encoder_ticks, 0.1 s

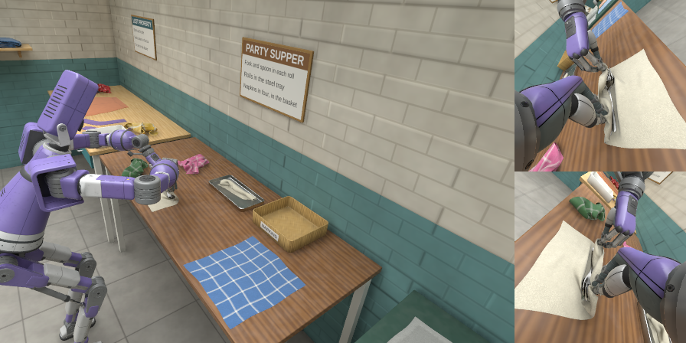R joints 122 45 -98 101 95 -43 -25, 547 -70 66, 16 -2 -99, 25 97 2, 0, tips 15 41 125, 23 51 126, 4 45 125, -12 47 122. L joints 99 45 -69 103 80 -58 -20, 547 78 61, 14 1 -99, -34 94 -4, 0, tips 11 -40 124, 21 -49 125, 4 -51 126, -13 -47 122. Torso joints 342. Base. Camera -12 -1414 937, 57 68 -46, 79 -61 7
3438,2557,928,3198,3132,1558,1760,0,15,41,125,23,51,126,4,45,125,-12,47,122,3177,2559,1265,3216,2961,1387,1818,0,11,-40,124,21,-49,125,4,-51,126,-13,-47,122,342,0,0,2048

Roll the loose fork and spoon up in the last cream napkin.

3429,2574,916,3239,3087,1577,1802,0,17,65,115,20,36,119,5,41,123,-12,48,122,3155,2575,1260,3247,2941,1402,1834,0,16,-52,121,20,-41,122,4,-46,123,-12,-48,122,342,0,0,2048
